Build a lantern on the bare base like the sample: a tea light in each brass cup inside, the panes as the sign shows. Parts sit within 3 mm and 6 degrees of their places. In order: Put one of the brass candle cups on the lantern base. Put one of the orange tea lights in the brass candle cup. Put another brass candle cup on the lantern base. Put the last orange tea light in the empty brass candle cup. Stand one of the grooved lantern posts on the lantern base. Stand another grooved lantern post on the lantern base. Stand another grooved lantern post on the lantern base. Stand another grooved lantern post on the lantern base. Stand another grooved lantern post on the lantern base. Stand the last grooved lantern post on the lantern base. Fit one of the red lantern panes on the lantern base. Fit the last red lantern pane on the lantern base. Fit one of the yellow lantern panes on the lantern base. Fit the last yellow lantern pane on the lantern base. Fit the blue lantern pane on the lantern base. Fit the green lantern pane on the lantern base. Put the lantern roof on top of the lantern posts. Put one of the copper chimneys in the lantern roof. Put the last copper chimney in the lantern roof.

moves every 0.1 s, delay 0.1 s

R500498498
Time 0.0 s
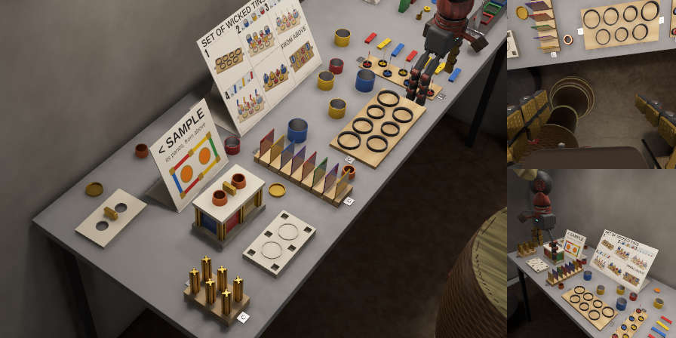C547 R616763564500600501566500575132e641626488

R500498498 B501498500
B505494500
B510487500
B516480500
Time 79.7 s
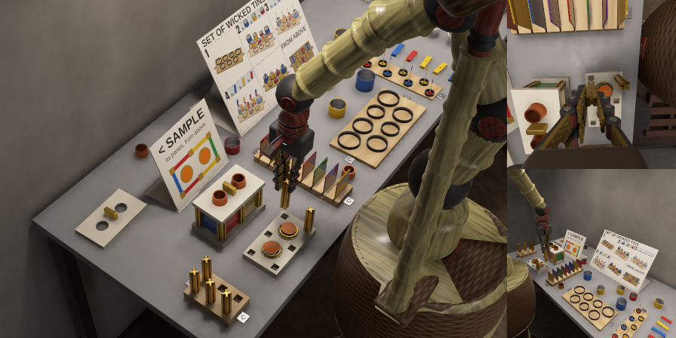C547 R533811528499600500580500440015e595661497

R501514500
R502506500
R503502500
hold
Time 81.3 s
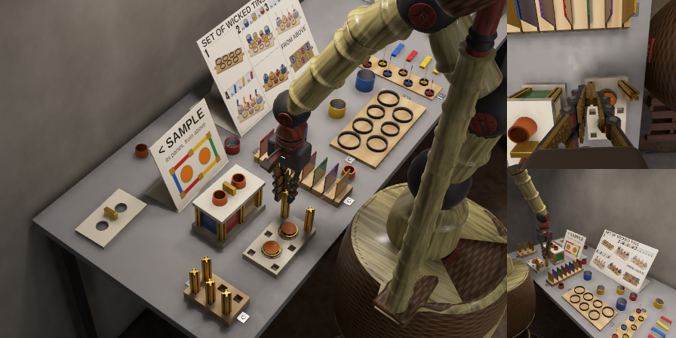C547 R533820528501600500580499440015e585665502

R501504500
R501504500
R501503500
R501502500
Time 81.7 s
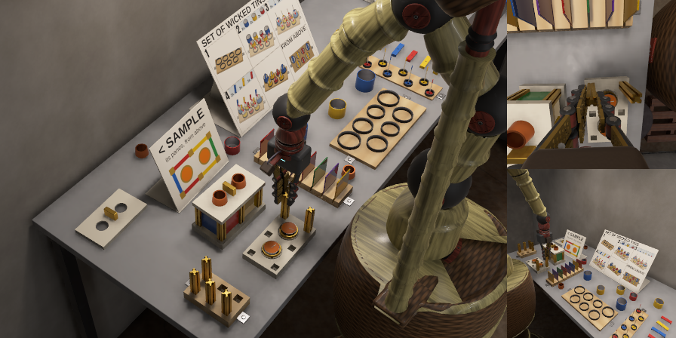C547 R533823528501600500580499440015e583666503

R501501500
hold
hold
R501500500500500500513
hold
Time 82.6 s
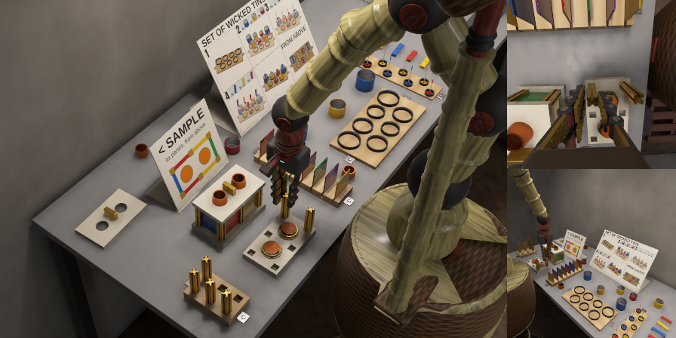C547 R533824528501600500580499440025e582666504

R502497500
R502491500
R501482500
R500469499
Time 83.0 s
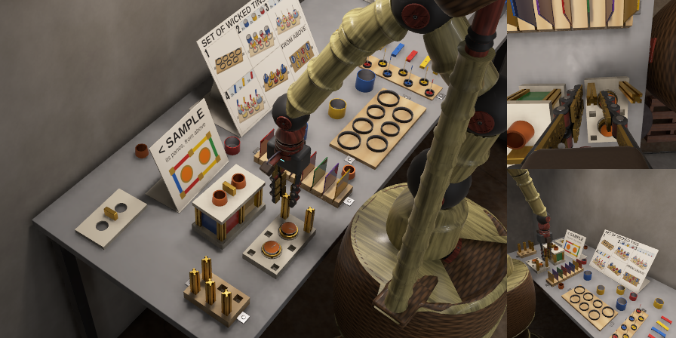C547 R533822528501600500580499440028e583666503

R496461494
R485464481
R472473469
R463484462
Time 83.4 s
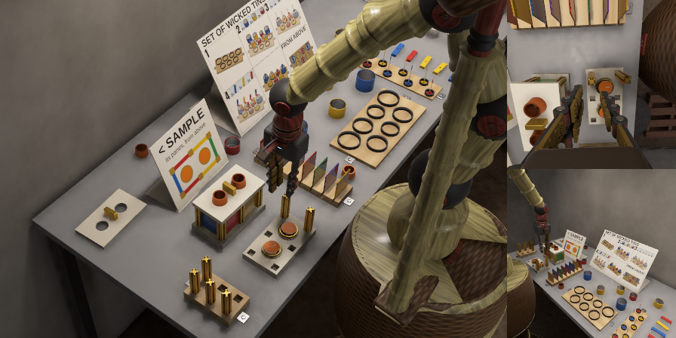C547 R529808523500600501580500440028e593661497

R461492459
R462498458
R463500458499500501500
R463502457
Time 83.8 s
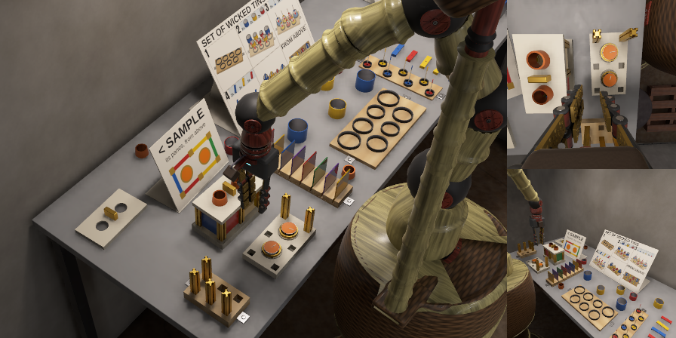C547 R512805506502600501580499440028e586662495

R462504457
R462507458
R464509460
R469512464
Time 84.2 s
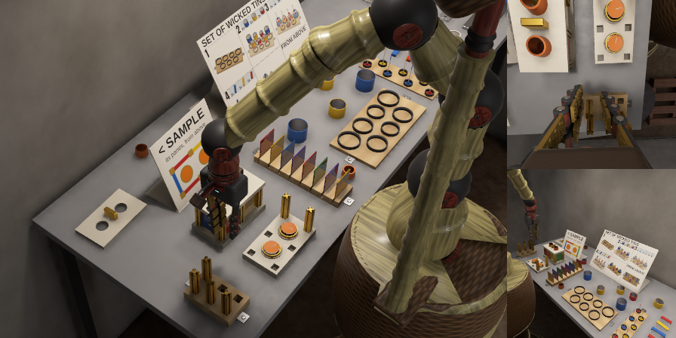C547 R496807489501600501580500440028e572665491

R476516471
R487521484
R497524495
R502523500499500502500
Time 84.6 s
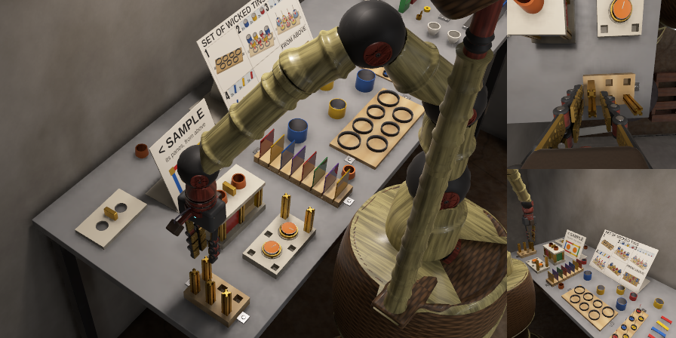C547 R487815480501600501580499440028e560671486

R502519500
R502511499
R501505499
R501501500
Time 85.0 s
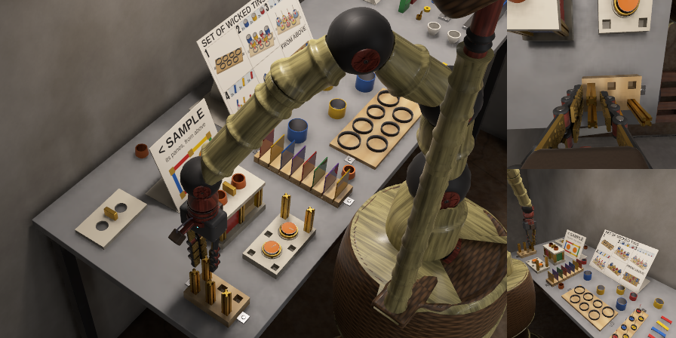C547 R487822480500600500580500440028e556674486

hold
hold
R502498500500500500479
hold
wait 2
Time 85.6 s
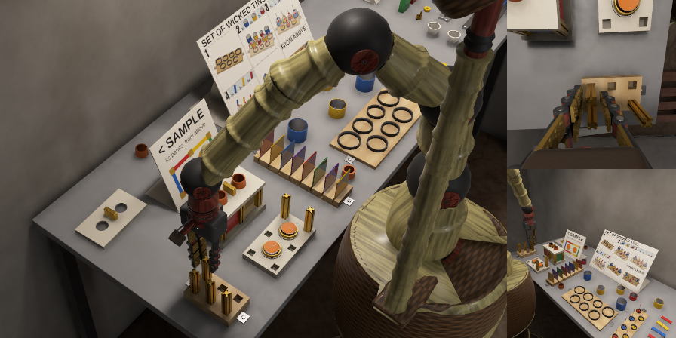C547 R487823480500600500580500440028e555675486

hold
hold
hold
hold
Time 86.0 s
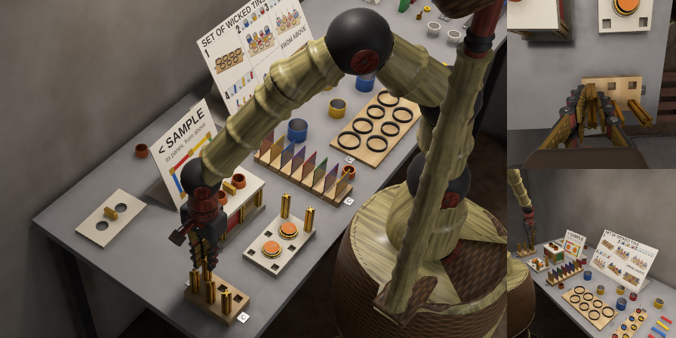C547 R487823480500600500580500440016e555675486

hold
hold
hold
R501496500
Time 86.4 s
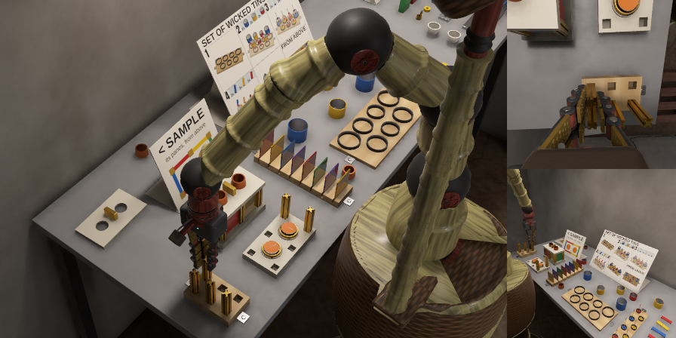C547 R487823480500600500580500440015e555675486

R501492500
R501484500
R502476500
R505467502
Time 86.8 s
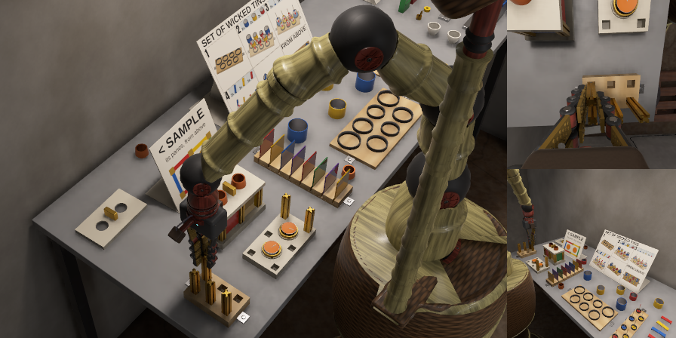C547 R487819480500600500580500440015e557673486

R510460505
R522465511
R537478517
R547489522
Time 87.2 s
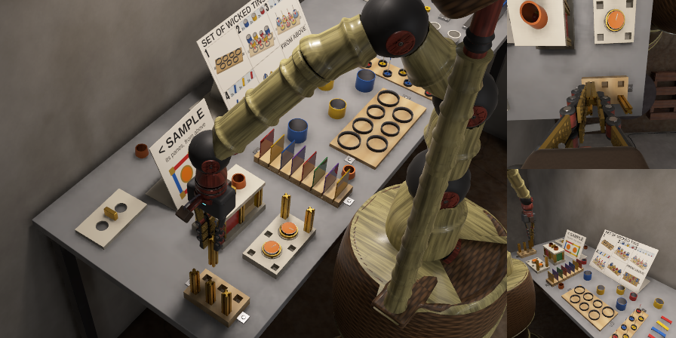C547 R493805483499600500580500441015e569666488

R550494524
R549497524
R549499524
R550500524
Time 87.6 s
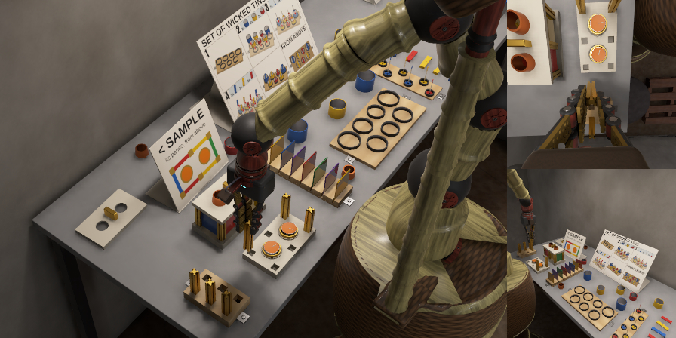C547 R513804492499600500580501440015e586662491

R550502523
R546507521501500500500
R539514519
R526520513
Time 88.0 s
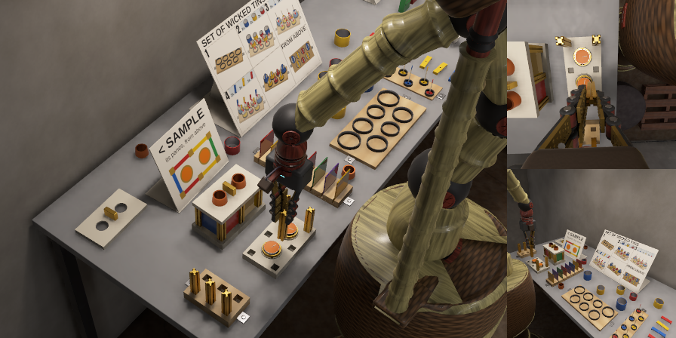C547 R532806501499600500580501440015e602660492

R512524506
R503520501
R501513500
R502506500
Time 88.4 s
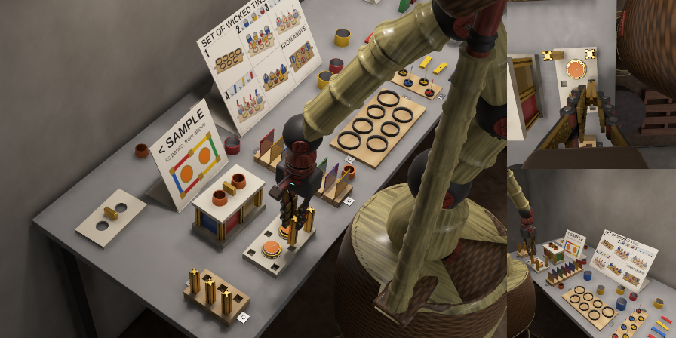C547 R536815503500600500580500440015e598662493

R503503500
hold
hold
hold
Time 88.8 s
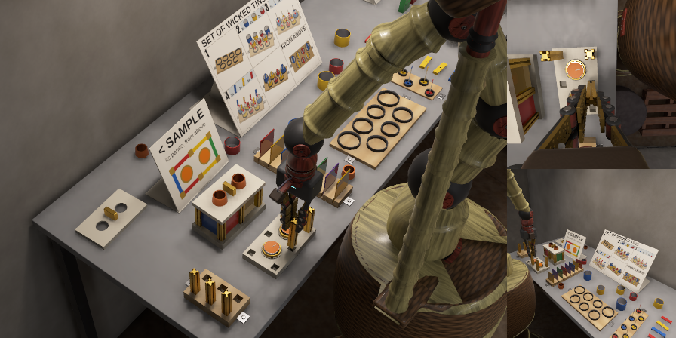C547 R537817503499600501580501440015e596662493

R501499500
R501500500500500499500
R502501500
R501502500500500499500
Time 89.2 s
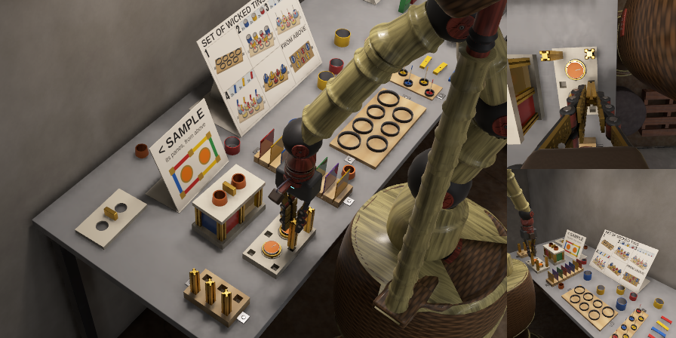C547 R537817503500600501580500440015e595662493

R501503500
R501503500
R502504500
R502504500
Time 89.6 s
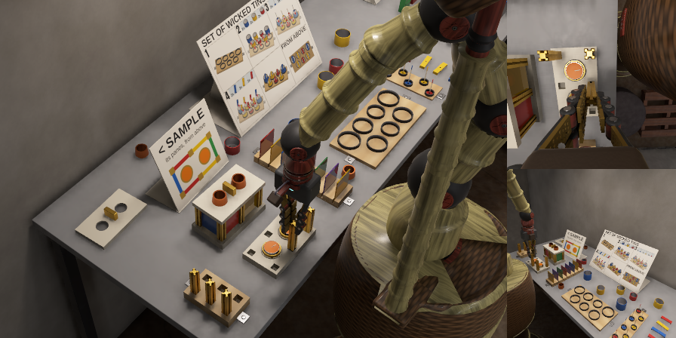C547 R537819503501600501580500440015e593663493

R501504501
R501504501
R501504500
R501504500
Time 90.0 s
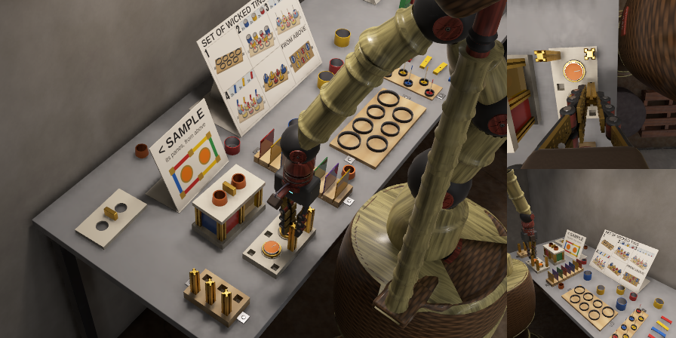C547 R537822503501600500580499440015e590664494

R501503500
R501502500
hold
hold
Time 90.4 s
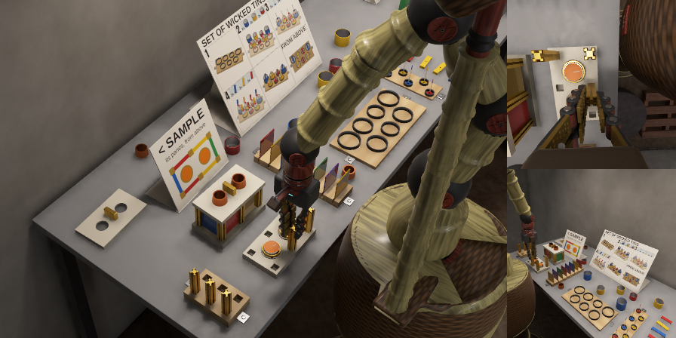C547 R537823503501600500580499440015e588665494

R502500501500500500513
hold
hold
hold
hold
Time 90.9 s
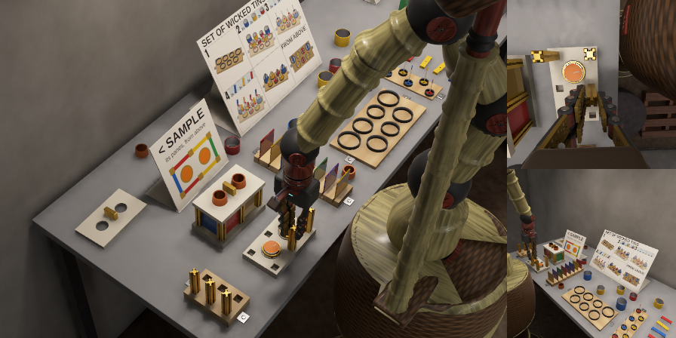C547 R537824504501600500580499440023e588665494

hold
R501497499
R501491500
R500483499
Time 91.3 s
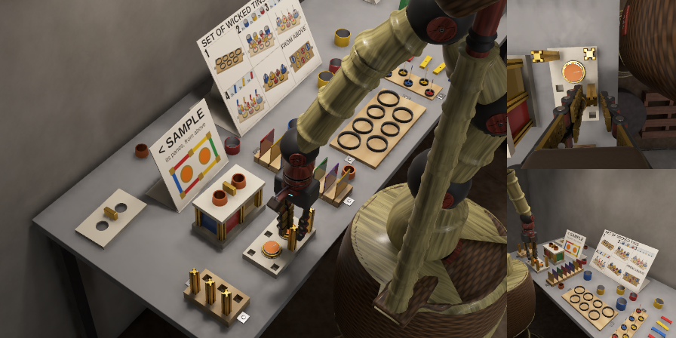C547 R537823503501600500580499440028e588665494

R498471496
R493465489
R481472475
R469483463
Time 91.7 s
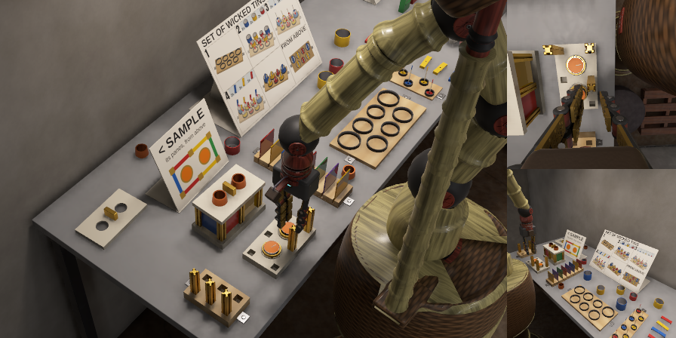C547 R534812500501600501580500440028e597661492

R464492456
R462495455
R465497454499500501500
R465498454
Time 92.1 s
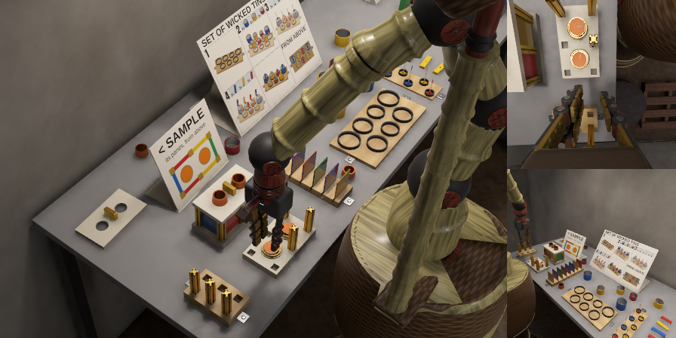C547 R519809483502600502580500440028e589662489

R466499455
R466502456498500501500
R469507461
R475512468
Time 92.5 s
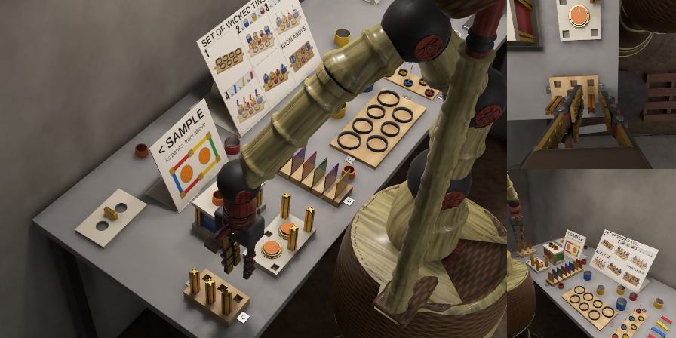C547 R504809464501600501580500441028e576665483

R487518482
R497522493
R502523500
R502519501
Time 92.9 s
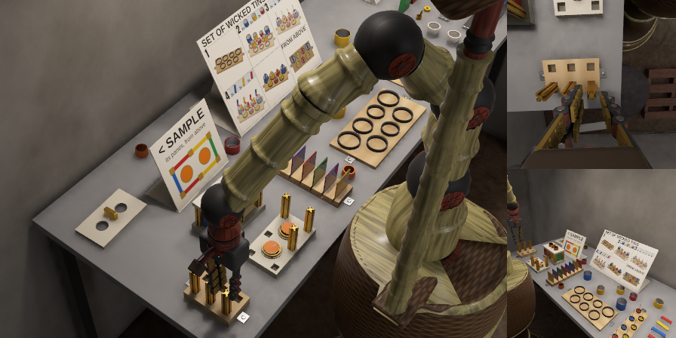C547 R499817458501600501580500441028e566670478

R501512500
R500506499
hold
hold
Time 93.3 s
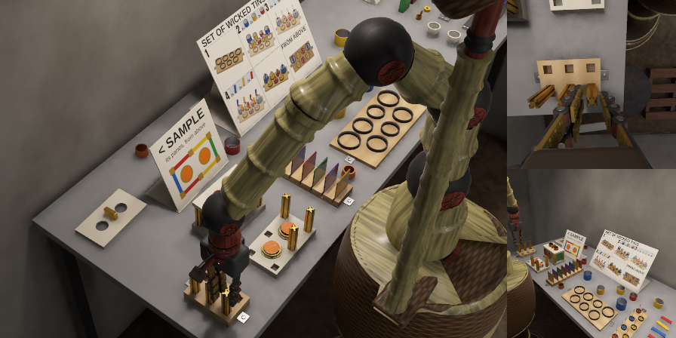C547 R499823458500600500580500440028e562673477

hold
R502498501
hold
R501498500500500500479
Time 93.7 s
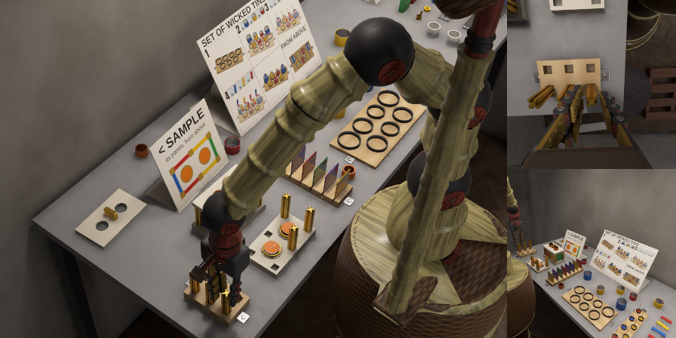C547 R499823458500600500580500440028e562673477

hold
hold
hold
hold
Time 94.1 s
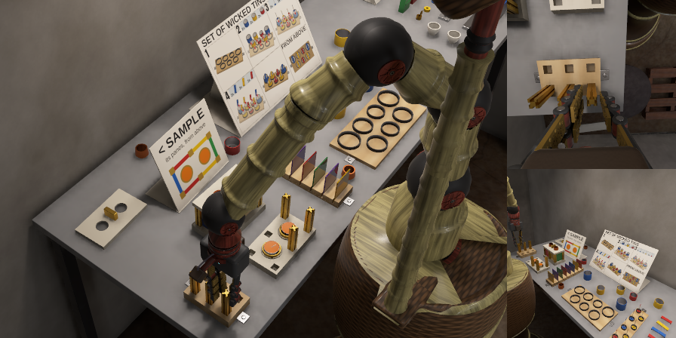C547 R499823458500600500580500440028e562673477

hold
hold
hold
hold
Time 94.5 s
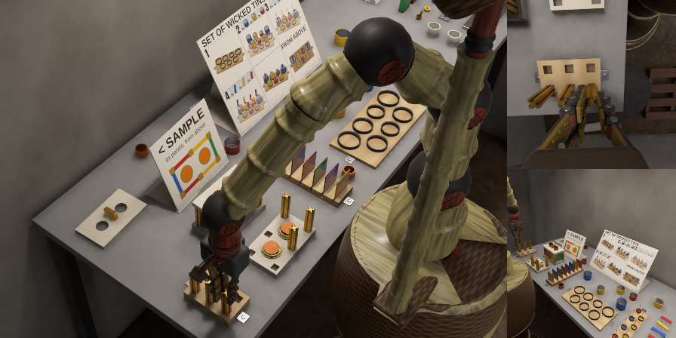C547 R499822458500600500580500440016e562673477

hold
hold
R502496500
R502492500
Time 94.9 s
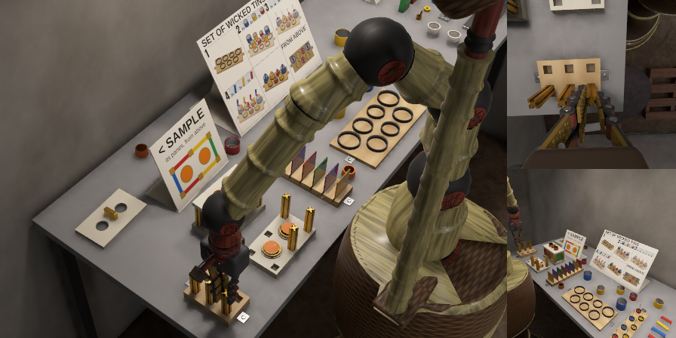C547 R499822458500600500580500440015e562673477

R501483500
R501474501
R503465505
R507460513
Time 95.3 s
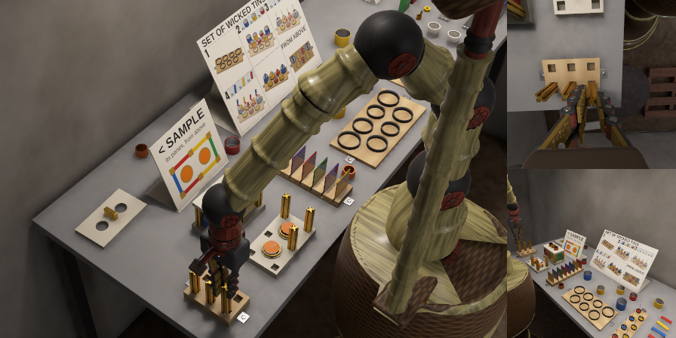C547 R499815458500600500580500440015e566670478

R513467527
R518480541
R522491550
R523495552
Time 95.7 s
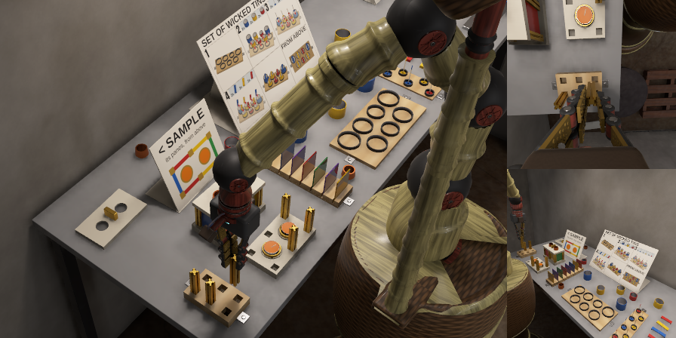C547 R504804471500600499580500440015e578664485

R523498552
R523499552
R523501552
R523502552
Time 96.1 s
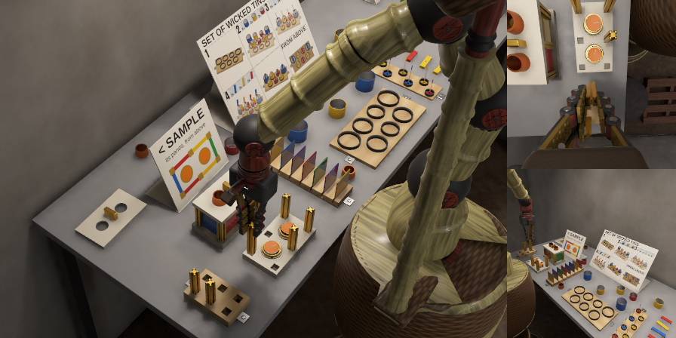C547 R513803492500600499580500440015e587661491

R523506550
R521510546
R515518533
R508525515
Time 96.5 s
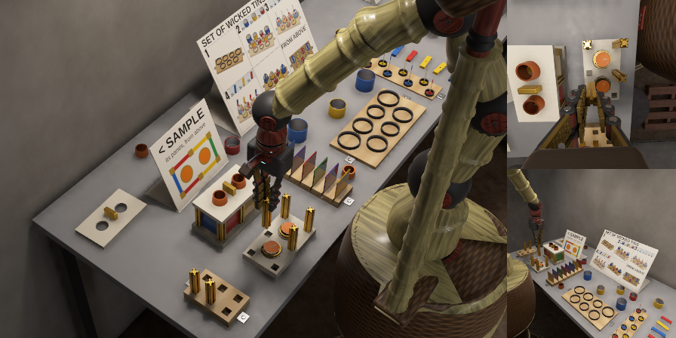C547 R522807512500600499580500440015e591661495

R503524503
R501516499501500501500
R502508500
R503503501
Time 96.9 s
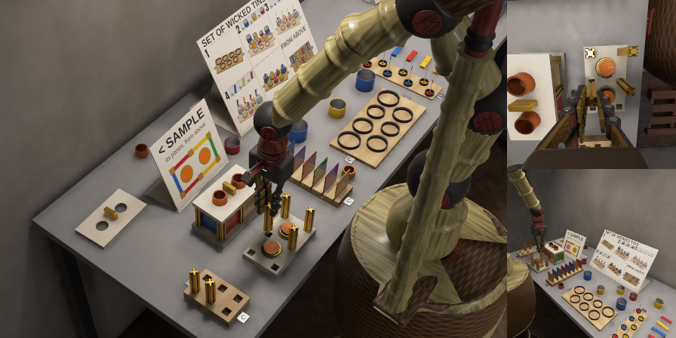C547 R522816514500600500580500440015e584664497

R502501501
hold
hold
hold
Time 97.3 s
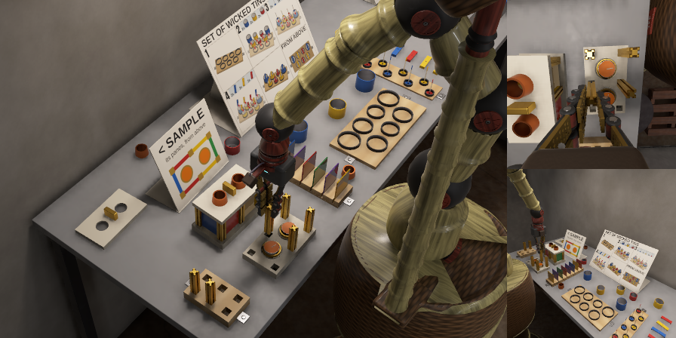C547 R523817514500600500580501440015e584664497

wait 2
R502500500500499500500
R502502500
R502504500
R501504501
